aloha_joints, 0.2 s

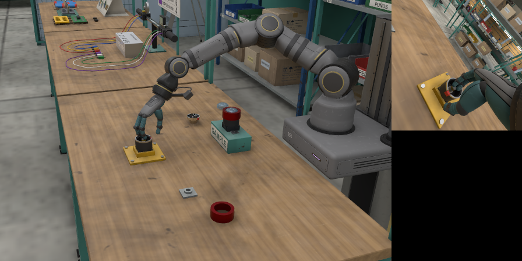R joints 51 59 53 76 -32 33 -24, 621 -120 68, 0 0 -100, 95 32 0, 39, tips 12 13 104, 20 65 106, 6 65 105. Torso joints 574. Base. Camera 887 1089 653, -29 -86 -42, -95 32 2
[0.898, 1.033, 0.922, 1.319, -0.564, 0.572, -0.419, 0.49, 0.012, 0.013, 0.104, 0.020, 0.065, 0.106, 0.006, 0.065, 0.105, 0.574, 0.000, 0.000, 0.000]

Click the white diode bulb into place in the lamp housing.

[0.888, 1.056, 0.906, 1.317, -0.572, 0.551, -0.421, 0.49, 0.013, 0.013, 0.104, 0.020, 0.065, 0.106, 0.006, 0.065, 0.105, 0.574, 0.000, 0.000, 0.000]
